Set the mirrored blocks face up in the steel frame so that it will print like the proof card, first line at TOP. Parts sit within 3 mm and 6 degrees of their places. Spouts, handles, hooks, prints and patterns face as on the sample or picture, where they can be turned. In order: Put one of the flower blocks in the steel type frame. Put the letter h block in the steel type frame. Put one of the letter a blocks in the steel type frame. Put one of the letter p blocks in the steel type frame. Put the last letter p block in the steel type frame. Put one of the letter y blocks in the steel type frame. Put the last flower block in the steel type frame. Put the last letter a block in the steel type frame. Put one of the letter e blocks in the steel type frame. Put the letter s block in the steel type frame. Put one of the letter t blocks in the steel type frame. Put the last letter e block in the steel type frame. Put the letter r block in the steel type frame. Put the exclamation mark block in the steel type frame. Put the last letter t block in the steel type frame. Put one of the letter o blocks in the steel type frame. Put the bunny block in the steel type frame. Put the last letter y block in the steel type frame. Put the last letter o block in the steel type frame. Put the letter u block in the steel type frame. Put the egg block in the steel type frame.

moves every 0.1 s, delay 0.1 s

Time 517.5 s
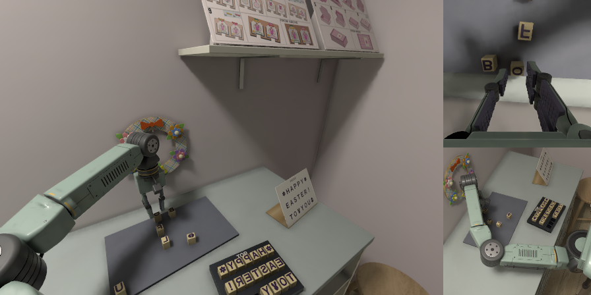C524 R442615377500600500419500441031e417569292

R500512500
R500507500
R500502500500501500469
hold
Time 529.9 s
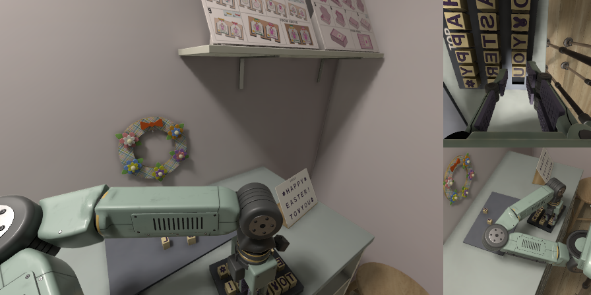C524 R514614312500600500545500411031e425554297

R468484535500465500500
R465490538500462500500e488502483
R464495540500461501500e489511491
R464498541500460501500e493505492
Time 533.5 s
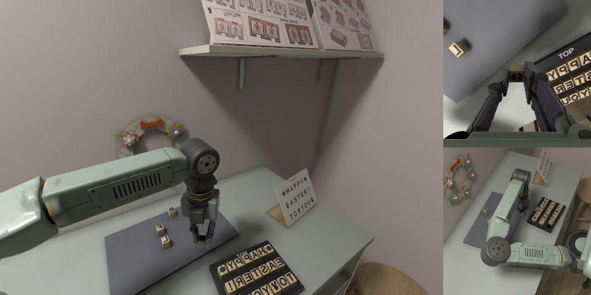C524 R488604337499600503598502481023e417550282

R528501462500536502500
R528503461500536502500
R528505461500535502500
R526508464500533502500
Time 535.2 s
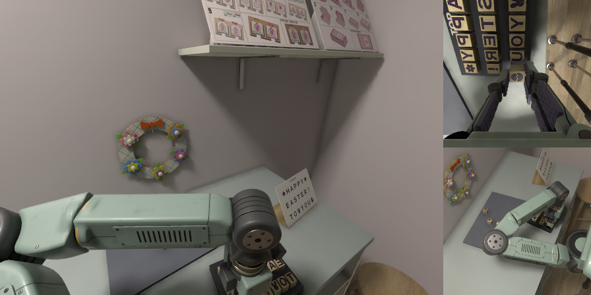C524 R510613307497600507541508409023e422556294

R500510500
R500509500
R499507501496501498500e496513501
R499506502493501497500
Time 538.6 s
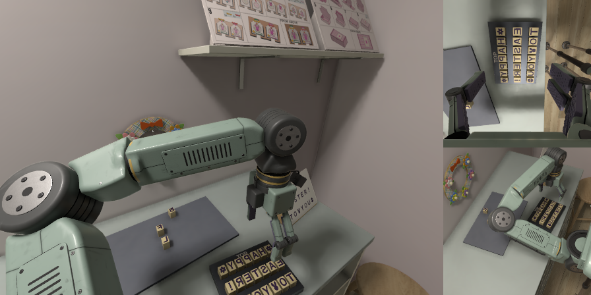C524 R524586327500600501541501409100e439544304

done
